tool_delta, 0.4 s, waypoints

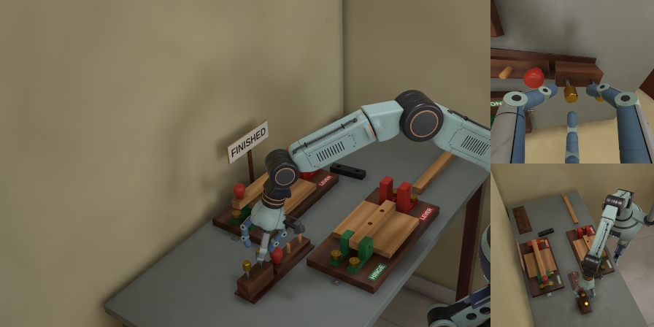R -58 1033 1246, -29 96 -3, -84 -27 -46, 52, tips 0 -34 147, 29 17 146, -30 17 147. Base. Camera 1150, -5 52 85, 100 9 0

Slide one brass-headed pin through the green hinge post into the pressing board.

R501498509500500500501t500500500i500501499m500500500
